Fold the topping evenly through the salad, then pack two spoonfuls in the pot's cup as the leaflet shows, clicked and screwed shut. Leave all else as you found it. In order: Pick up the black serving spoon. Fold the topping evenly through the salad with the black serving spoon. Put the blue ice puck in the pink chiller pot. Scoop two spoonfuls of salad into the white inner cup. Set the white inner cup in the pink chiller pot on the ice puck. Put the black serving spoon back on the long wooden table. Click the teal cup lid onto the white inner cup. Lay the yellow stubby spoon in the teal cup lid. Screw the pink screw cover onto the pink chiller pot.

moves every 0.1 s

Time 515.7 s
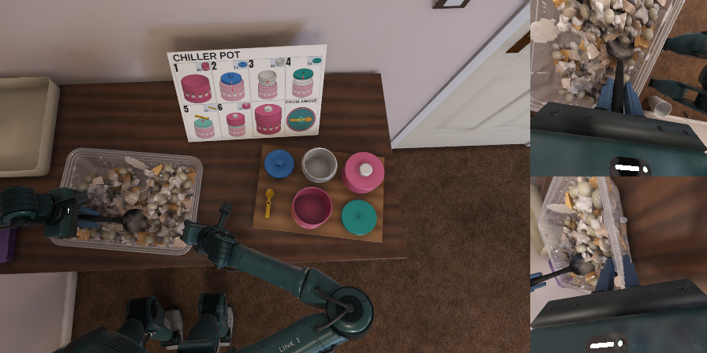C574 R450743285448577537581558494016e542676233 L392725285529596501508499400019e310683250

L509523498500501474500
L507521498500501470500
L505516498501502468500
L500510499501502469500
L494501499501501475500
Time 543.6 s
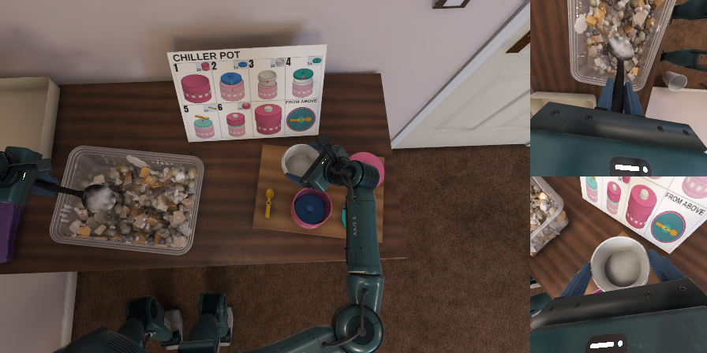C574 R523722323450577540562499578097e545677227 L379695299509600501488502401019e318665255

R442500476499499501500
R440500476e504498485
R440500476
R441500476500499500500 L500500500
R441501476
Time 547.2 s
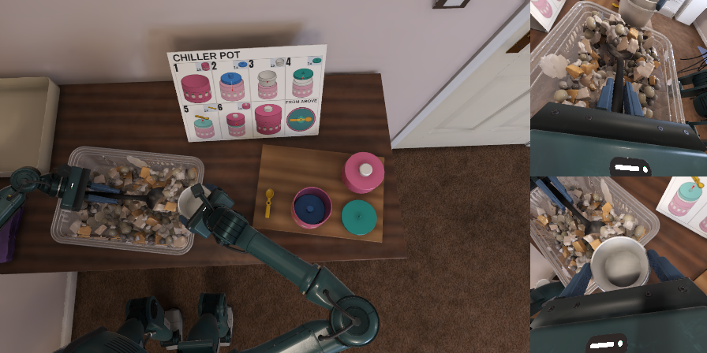C574 R455728297448576539560500580097e543674231 L396739303586551492496490401019e311710244

L483480502500500494500
L481478502
L481475500500500498500
L482474499
L485477498499500498500
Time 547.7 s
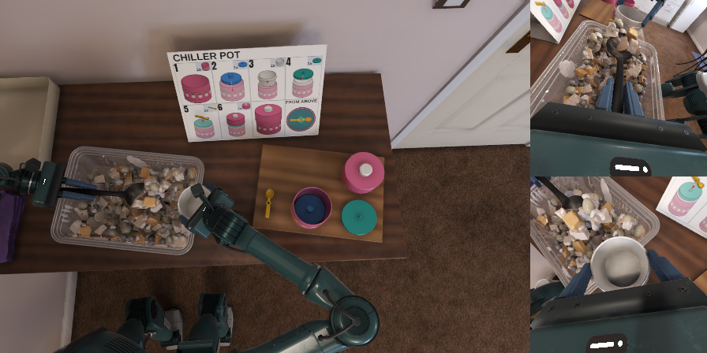C574 R455728297448576539560500580097e543674231 L387727303588548492496491400019e306706241

L489481498
L494490499
hold
L500500501
hold
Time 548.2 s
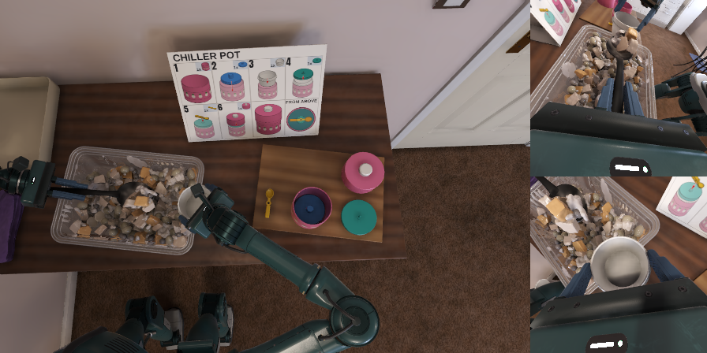C574 R455728297448576539560500580097e543674231 L383722302588547492496490401019e304704239

hold
hold
L501501502
hold
hold
hold
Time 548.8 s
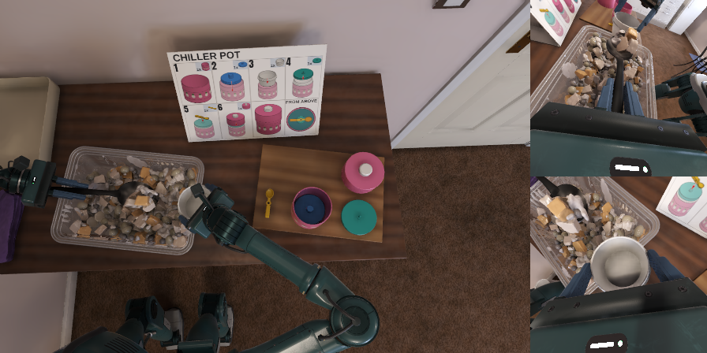C574 R455728297448576539560500580097e543674231 L384722303588547492496490401019e304704240

R499501500 L497491497498498500500
R498494500 L495480492497496500500
R494489501 L493474489496495501500
R489487501500501500500 L493474488496496501500
R480492501 L495480491497497501500
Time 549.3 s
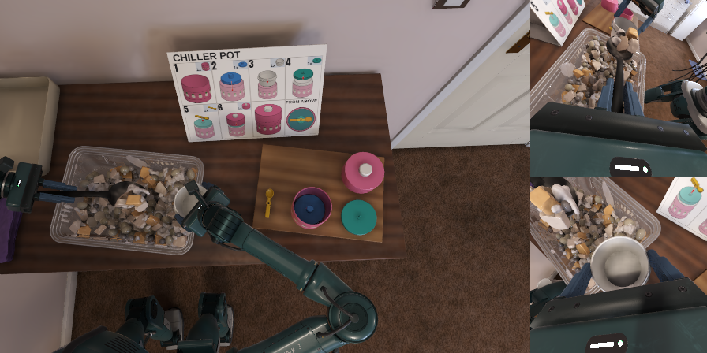C574 R452724297449577539561500579097e542673234 L381712299588547495503485401019e299700236

R469498501500501500500 L497489495498498502500
R462501501500502500500 L498495499499499502500
R460501500501502500500e474490533 L499498500499500503500
R461501500501502500500e471491532 L500495500499500506500
R464501501e473494528 L502490500500500509500
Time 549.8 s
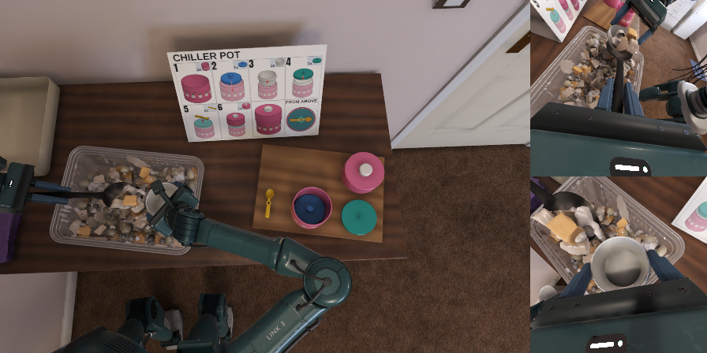C574 R435724298450577540563500578097e529668250 L380709297586551495505482402019e298696236

R471501501e476497522 L505483501499500515500
R480501501500501500500e483498515 L508476501499500522500
R491500500 L511473501499500525500
R498500499 L515473502499500525500
R500500500 L519473502499500525500
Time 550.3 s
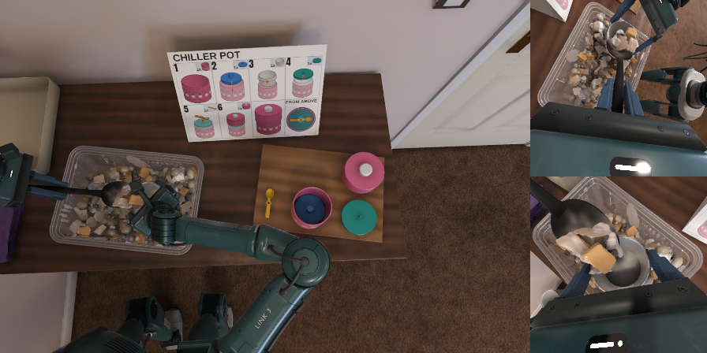C574 R423724298451577541564500577097e522667258 L385696298558581494512484402019e308679249

L524472502499500525500
L528473502499500526500
L531475502499500526500e561449518
L534479502499500526500e567445508
L534483502499500526500e574450500
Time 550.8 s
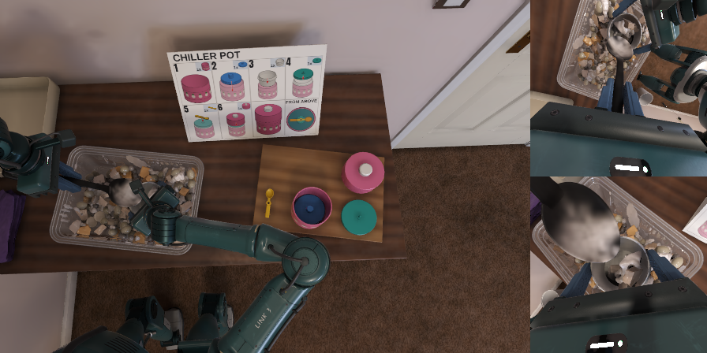C574 R423724298451577541564500577097e522667258 L401682299512599491519489403019e339653260

L530488502499500522500e570465495
L524492502500500516500e557480494
L513496501500500508500e532491496
hold
hold
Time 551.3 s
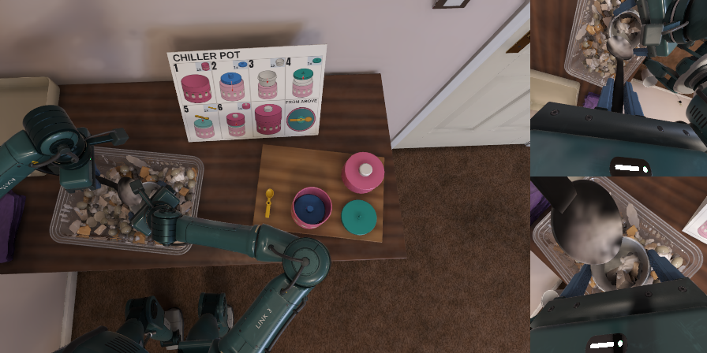C574 R423724298451577541564500577097e522667258 L412678299486599490522493403019e363642258

L499500500
L498497500500501499500
L496493499500500497500e493494497
L494492499500500496500e492491496
L495493500500500497500e493493496
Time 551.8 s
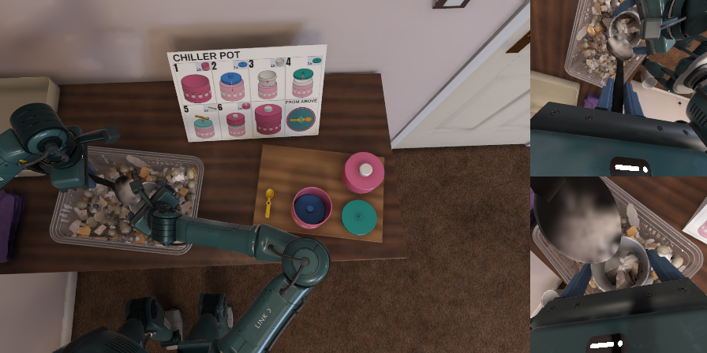C574 R423724298451577541564500577097e522667258 L410676299490599490521492403019e361640257

L498496500
hold
hold
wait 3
L500500499
hold
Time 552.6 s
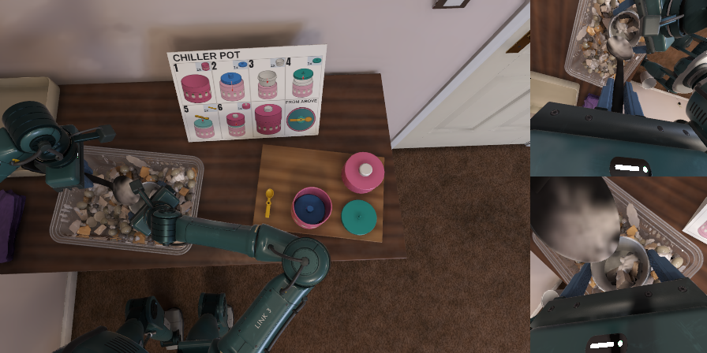C574 R423724298451577541564500577097e522667258 L409675299491599490521492403019e360639256

L499499499
hold
hold
hold
R511500499 L484501498501501493500e471494494
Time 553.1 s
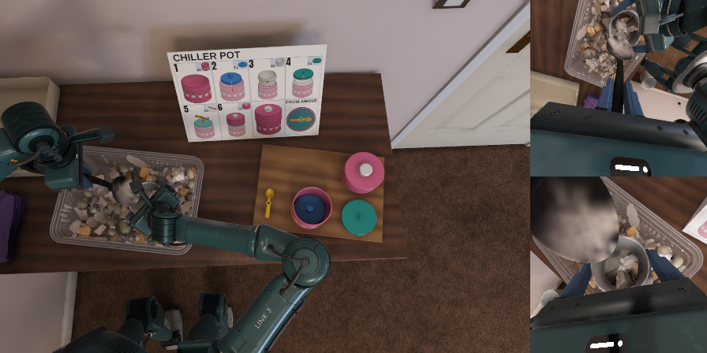C574 R423724298451577541564500577097e522667258 L409675299491599490521492403019e359639256

R524499499500499500500 L468504496502502487500e443494490
R534498499500498500500 L458506498502502484500e435504490
R541499499500498500500 L458509506501503486500e444514492
R545500500500498501500 L464514521500503492500e470517500
R543500500500498500500 L474519532500504498500e496516508
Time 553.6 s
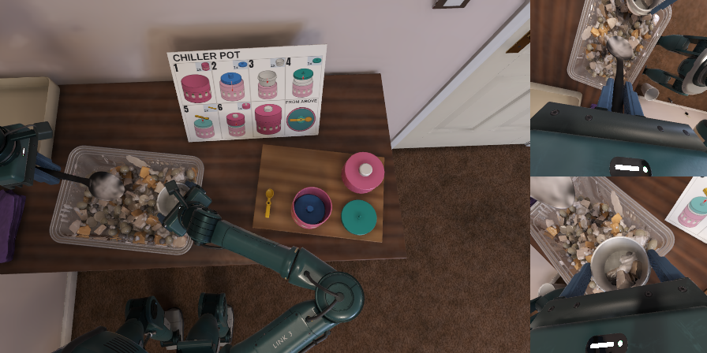C574 R445724298449576540562500579097e536670242 L388680304514599492514490401019e332642253

R534501500 L494530530502507503500
R523503500500499500500 L513539521504509507500
R512508500 L525542510504510509500
R504511500 L530539503504510508500
R500512500 L524536499503507503500
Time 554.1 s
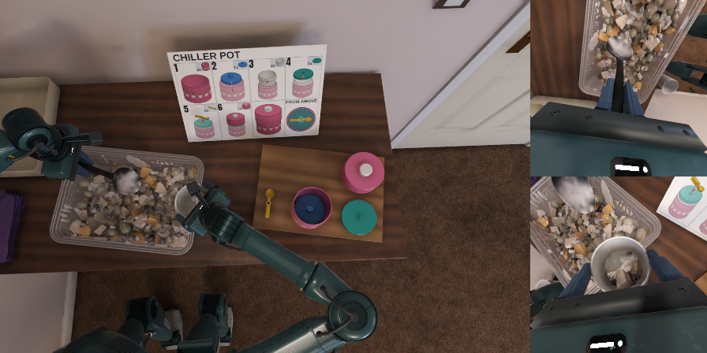C574 R453727298448576540560500580097e542673233 L397701312501600497497497400019e343650260

R500513499 L516533498501503499500
R500511499 L511532499500501496500
L509532500500500494500
R500509500 L506533500500500491500
L502533500499500487500
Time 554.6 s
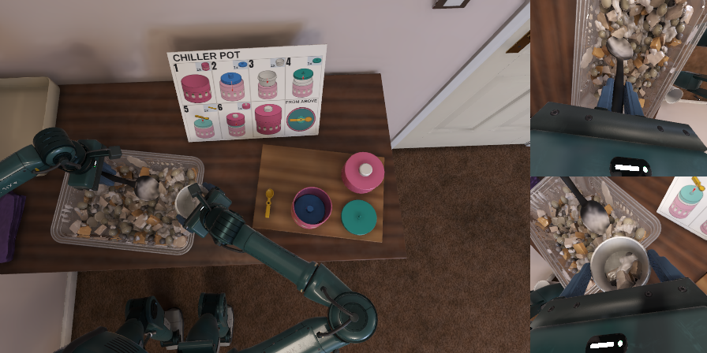C574 R453728298448575540560499580097e543674233 L402719311512599498496498400019e340659263

L497533500498499478500
L495535498496499469500
L498534498495498466500
L503532498494497468500
L505529499493497469500
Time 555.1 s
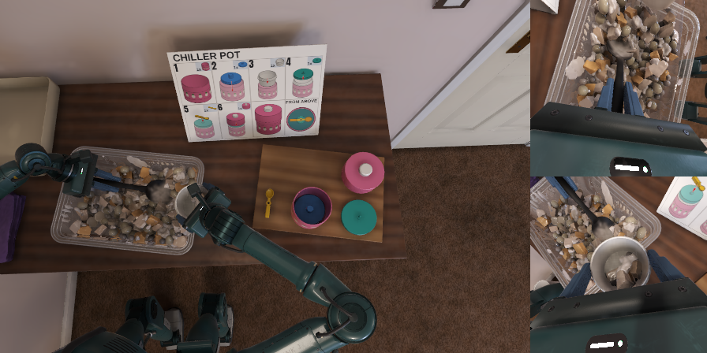C574 R453728298448575540560499580097e542674233 L398736311560580493499493400019e320682257

L504523499493498469500
L502513498494499472500
L498503500496499477500
L491493501498500484500
L486485502499500490500
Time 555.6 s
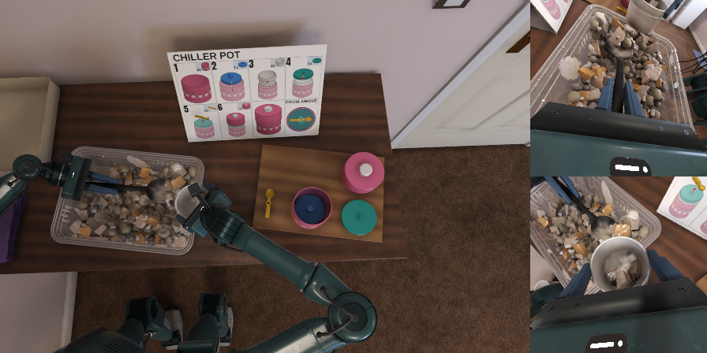C574 R453728298448575540560499580097e543674233 L395739310586550489496486401019e315700251

R500509500 L483479502
L481477500500500498500
L481476495
L482476491
L485478491500500499500
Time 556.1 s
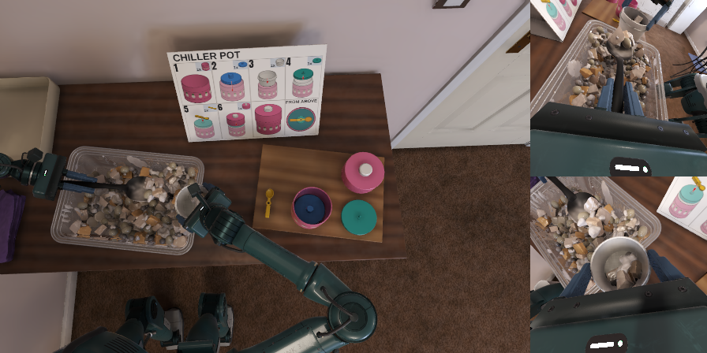C574 R453728298448575540560499580097e542674233 L386727308587548490496487401019e307696246

L489483492500501498500
L494491496
L498497500
hold
hold
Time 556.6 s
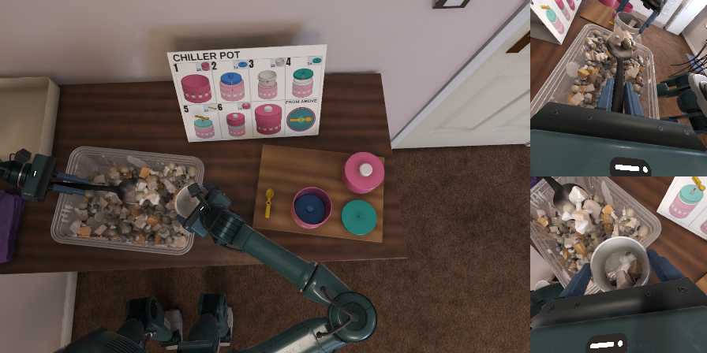C574 R453728298448575540560499580097e542674233 L383722306588547489495487401019e304694244

hold
hold
hold
L500501502
hold
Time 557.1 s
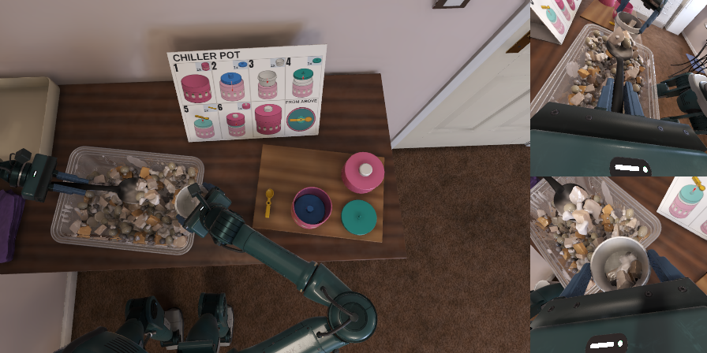C574 R453728298448575540560499580097e542674233 L383723306588547489495487401019e304694244

hold
hold
hold
hold
hold
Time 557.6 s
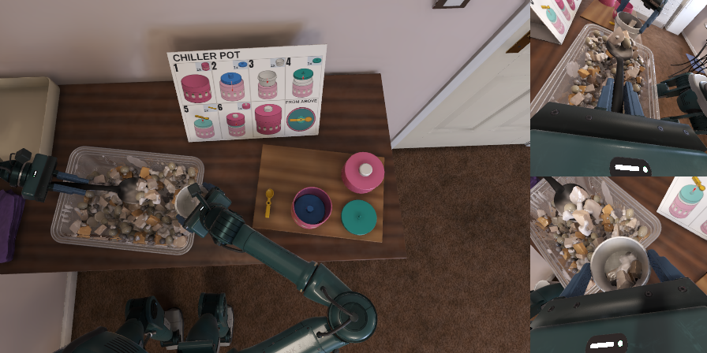C574 R453728298448575540560499580097e542674233 L383723306588547489495487401019e305694244

hold
hold
hold
hold
hold
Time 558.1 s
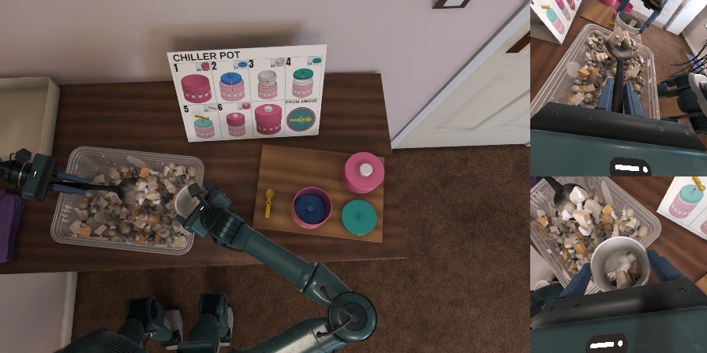C574 R453728298448575540560499580097e542674233 L383723306588547489495487401019e304694244

hold
hold
hold
hold
hold
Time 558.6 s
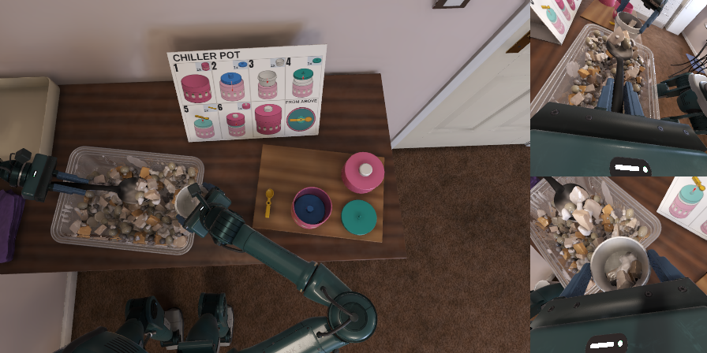C574 R453728298448575540560499580097e542674233 L383723306588547489495487401019e304694244

hold
hold
hold
hold
hold
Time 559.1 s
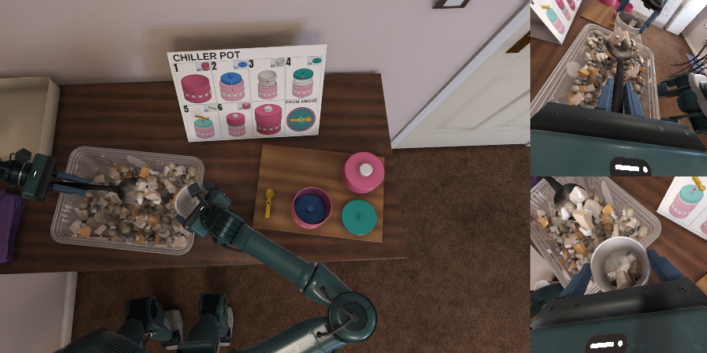C574 R453728298448575540560499580097e542674233 L383723306588547489495487401019e304694244

hold
hold
hold
hold
hold
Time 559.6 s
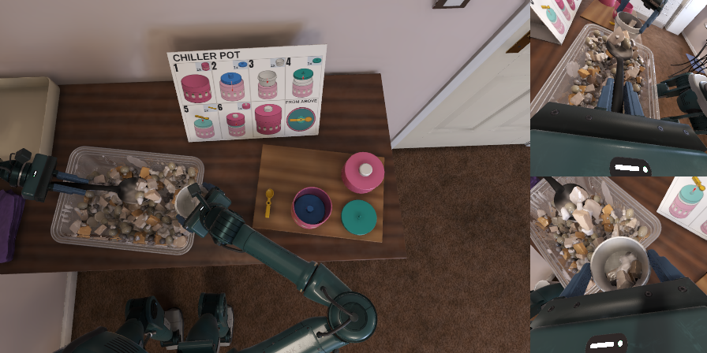C574 R453728298448575540560499580097e542674233 L383723306588547489495487401019e304694244

hold
hold
hold
hold
hold
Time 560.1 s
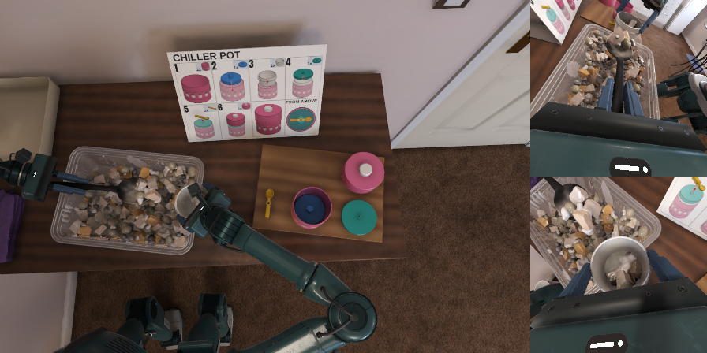C574 R453728298448575540560499580097e542674233 L383723306588547489495487401019e304694244

hold
hold
hold
hold
hold
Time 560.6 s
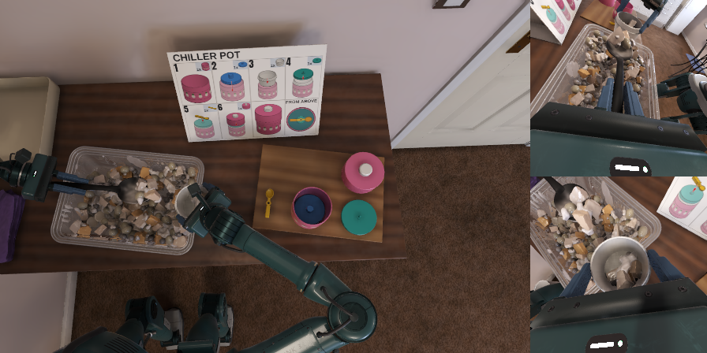C574 R453728298448575540560499580097e542674233 L383723306588547489495487401019e305694244

hold
hold
hold
hold
hold
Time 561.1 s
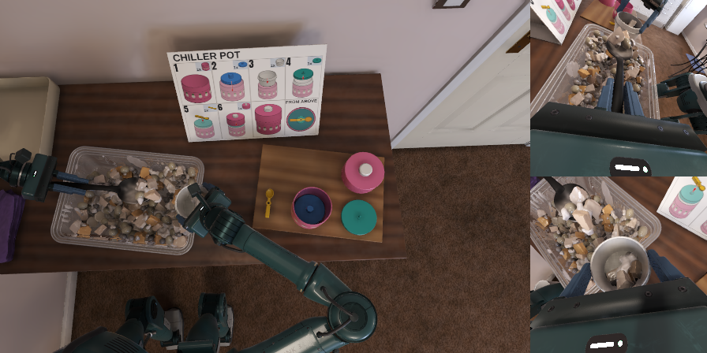C574 R453728298448575540560499580097e542674233 L383723306588547489495487401019e304694244

hold
hold
hold
hold
hold
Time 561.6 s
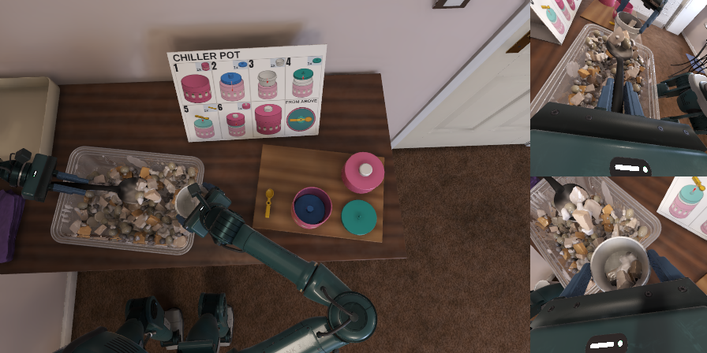C574 R453728298448575540560499580097e542674233 L383723306588547489495487401019e304694244

hold
hold
hold
hold
hold
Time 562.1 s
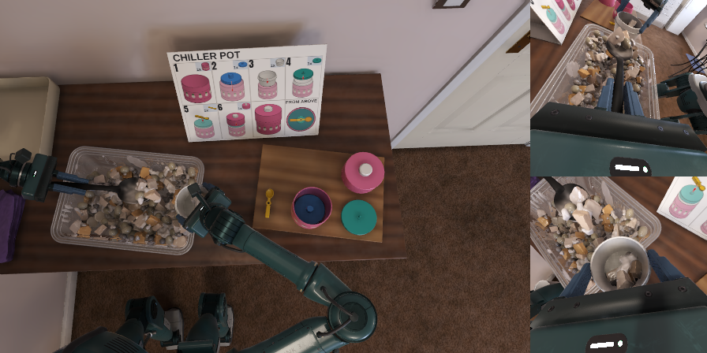C574 R453728298448575540560499580097e542674233 L383723306588547489495487401019e304694244

hold
hold
hold
hold
hold
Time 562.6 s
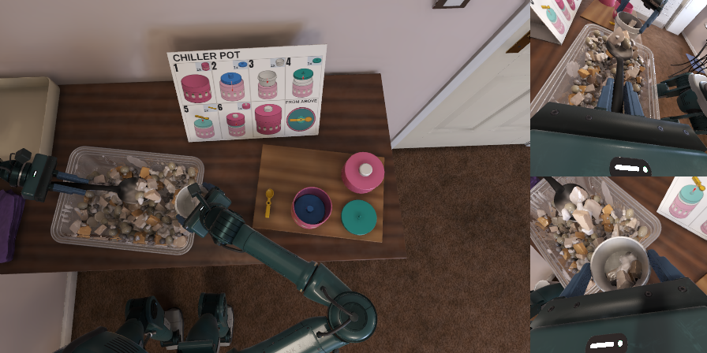C574 R453728298448575540560499580097e542674233 L383723306588547489495487401019e304694244

hold
hold
hold
hold
hold
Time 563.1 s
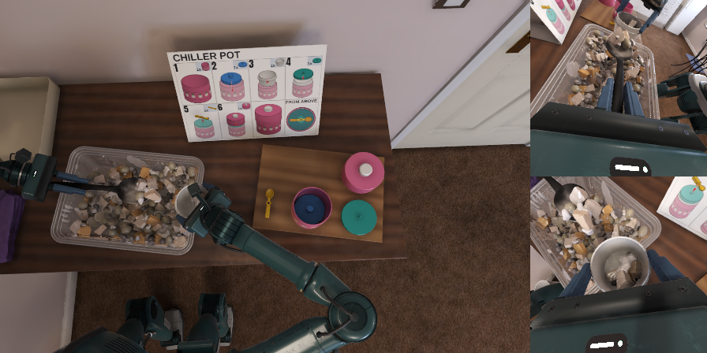C574 R453728298448575540560499580097e542674233 L383723306588547489495487401019e304694244

hold
hold
hold
hold
hold
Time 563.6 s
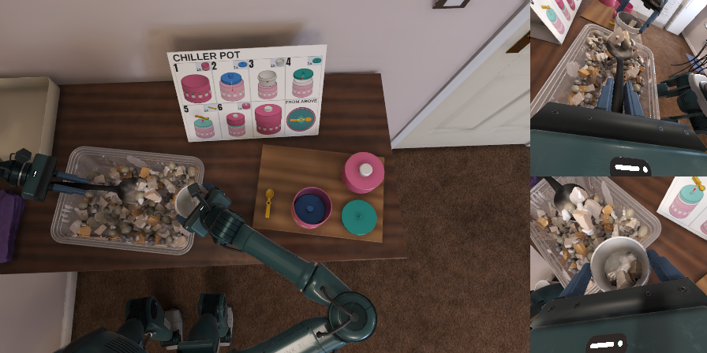C574 R453728298448575540560499580097e542674233 L383723306588547489495487401019e304694244

hold
hold
hold
hold
hold
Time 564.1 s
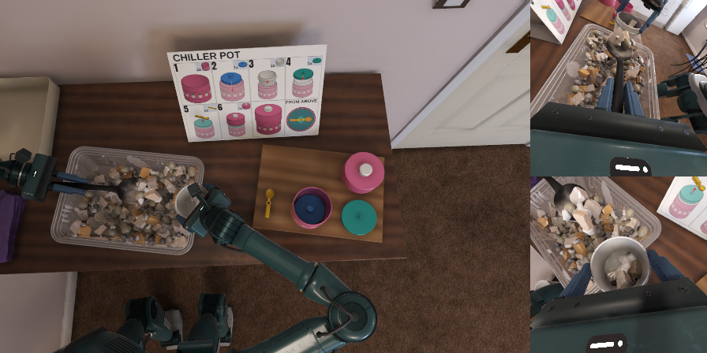C574 R453728298448575540560499580097e542674233 L383723306588547489495487401019e304694244

hold
hold
hold
hold
hold
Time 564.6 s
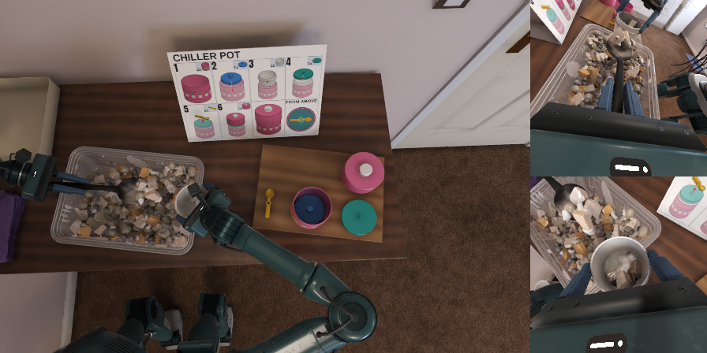C574 R453728298448575540560499580097e542674233 L383723306588547489495487401019e304694244

hold
hold
hold
hold
hold
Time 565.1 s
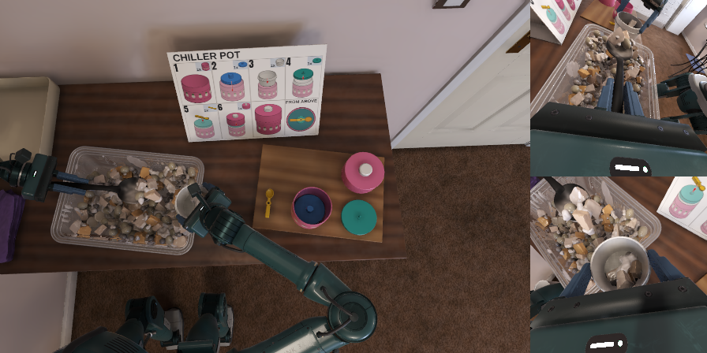C574 R453728298448575540560499580097e542674233 L383723306588547489495487401019e304694244

hold
hold
hold
hold
hold
